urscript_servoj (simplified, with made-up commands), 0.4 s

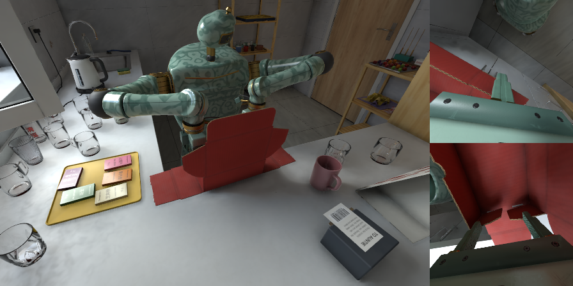R joints 123 43 -93 109 -116 115 -64, 521 -181 889, 0 -1 -100, 100 3 0, 89. L joints 132 34 -105 130 -101 86 -93, 412 93 853, 1 -9 -100, -34 94 -9, 0. Torso joints 141. Base. Camera 1051 -296 1369, -75 26 -61, 33 94 -1
right: servoj([2.1475, 0.7426, -1.6155, 1.8959, -2.0312, 2.0024, -1.1108])
right: rq_move(48)
left: servoj([2.3083, 0.5971, -1.8245, 2.2708, -1.7709, 1.4953, -1.6178])
left: rq_move(255)
set_torso([0.141])
set_base([0.000, 0.000, 0.0000])

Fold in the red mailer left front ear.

right: servoj([2.1258, 0.7454, -1.6218, 1.8950, -2.0387, 1.9830, -1.1069])
right: rq_move(47)
left: servoj([2.2775, 0.5841, -1.8671, 2.1119, -1.7733, 1.4910, -1.7681])
set_base([0.000, 0.000, -0.0001])
